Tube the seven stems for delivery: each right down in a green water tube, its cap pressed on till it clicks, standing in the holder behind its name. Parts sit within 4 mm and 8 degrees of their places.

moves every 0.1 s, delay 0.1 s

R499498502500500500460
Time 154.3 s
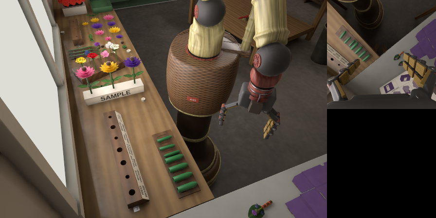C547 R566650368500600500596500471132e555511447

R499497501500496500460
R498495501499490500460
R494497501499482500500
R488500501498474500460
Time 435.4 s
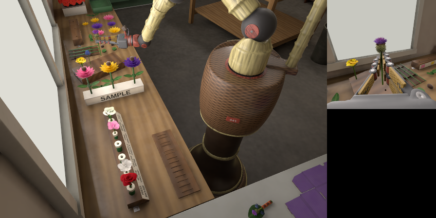C547 R401678560400500499499500600005e516595522

R534451457500491500500
R535456451500490501500
R536463447500490501500
R535466445500490501500
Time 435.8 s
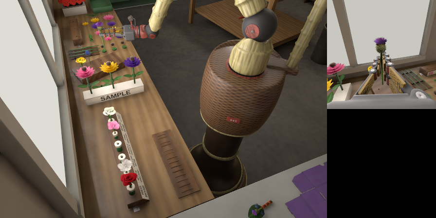C547 R415659543401501488488500599005e524571517

R534470442500491500500
R533473440500491500500
R532476437500491501500
R530478435499490501500
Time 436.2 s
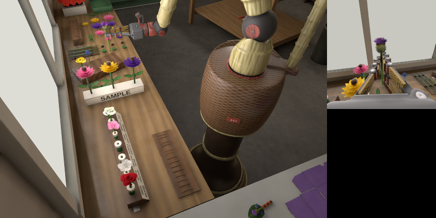C547 R426649524402501479479500598005e531555509

R528482434499490501500
R526484433500490501500
R526488431500491501500
R524489431500491501500
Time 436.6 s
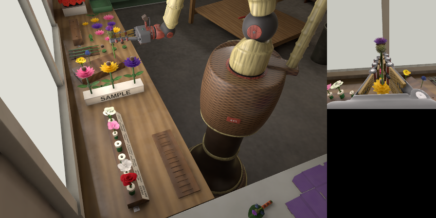C547 R439642495406501466466500594005e536545499

R522493429500490500500
R519495429500490500500
R517498429500490500500
R515502429500491501500
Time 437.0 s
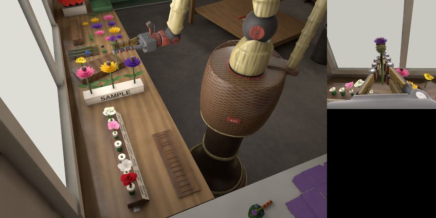C547 R446639471410501457457500590005e537540487

R512505429499491501500
R510509429499491500500
R508512430500490500500
R506516430500490500500
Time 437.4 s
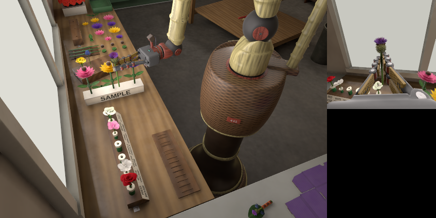C547 R451642443415500447447500585005e534540474

R503521432500491500500
R501526435500491500500
R499533439500491500500
R498538445500491500500
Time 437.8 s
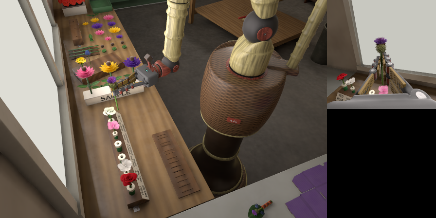C547 R452652412423500436436500577005e526547459

R497540457500492500500
R497539469500493500500
R498534482500494500500
R500529490500495500500
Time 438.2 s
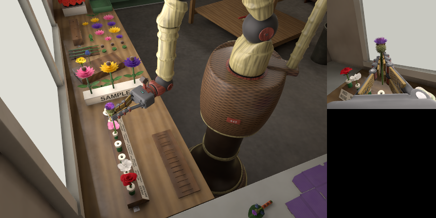C547 R450668395430500428428500570005e517563449

R500520496
R501514498
R500506499500499500500
hold
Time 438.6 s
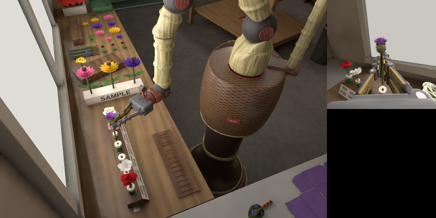C547 R450675393433500426426500567005e513572447

hold
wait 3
R502498501
R502497502
hold
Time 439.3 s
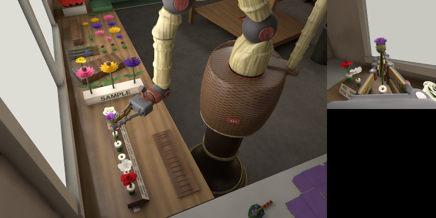C547 R450676393433500426426500567005e512573447

hold
hold
R502505501501500500500
R503511501
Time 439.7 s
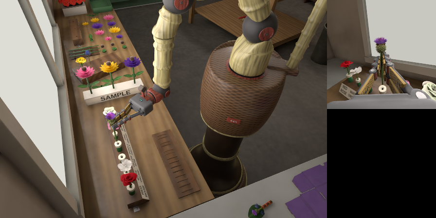C547 R450676394433500426426500567005e512573448

R504514501
R503514501
R502519500
R501526501
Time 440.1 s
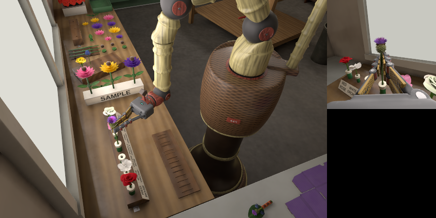C547 R450681394433501426426500567005e511578448

R502532501
R501533501
R502530501
R502523501
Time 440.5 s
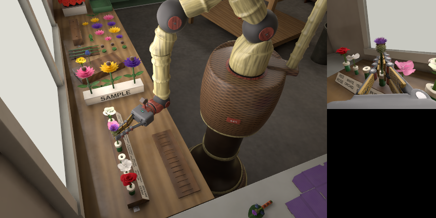C547 R450695394433500425425500567005e508590447

R502513501
hold
hold
hold
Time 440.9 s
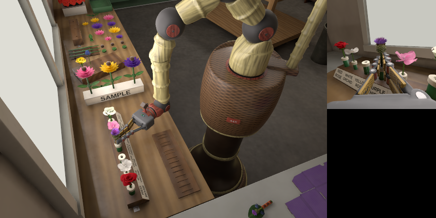C547 R450701394433500426426500567005e507597447

R501498501500500500512
hold
hold
hold
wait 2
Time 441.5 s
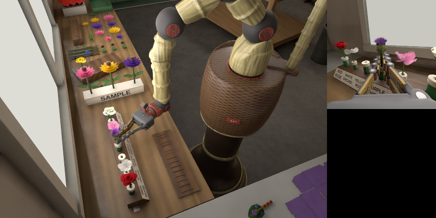C547 R450701394433501426426500567007e507596447

hold
hold
R505498505
R513498513
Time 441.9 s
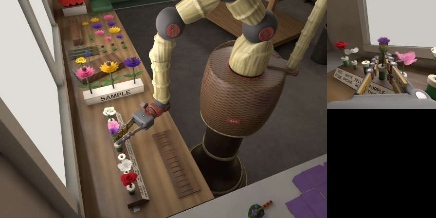C547 R450701394433501426426500567018e507596447

R519498520
R522498523
R518498519500500500500
R511498512
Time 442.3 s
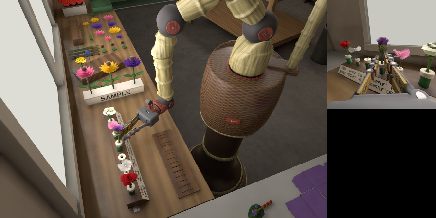C547 R456701400433501426426500567018e508596452

R508501503
R509505495
R508507491
R500503489
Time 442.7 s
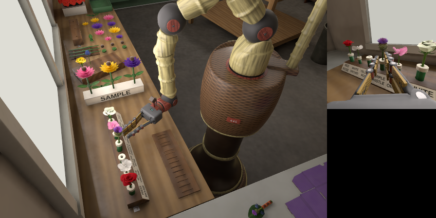C547 R460701403433501426426500567018e508597454

R495499491
R495498494
R497498497
R498498497
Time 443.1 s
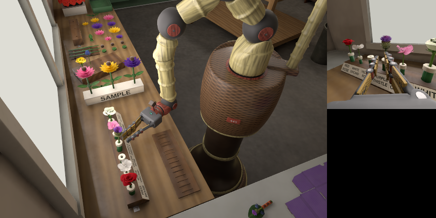C547 R459703399433501426426500567018e508598451

R499498497
R500498498
R504498504e504500502
R511498512
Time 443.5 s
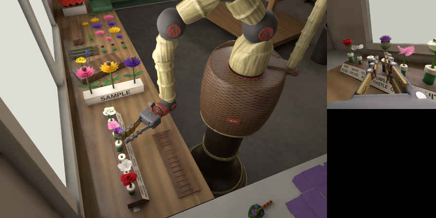C547 R458703397433501426426500567018e508598449

R516491520500501500510
R516478523500502500500
R513465528500503500500
R510455536500504500500
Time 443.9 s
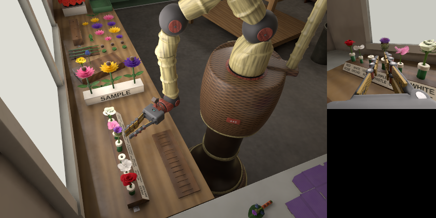C547 R462701402432501426426500568018e510594455

R506450545500504500500
R502450551500504500500
R497455556500504500500
R493460559500505500500
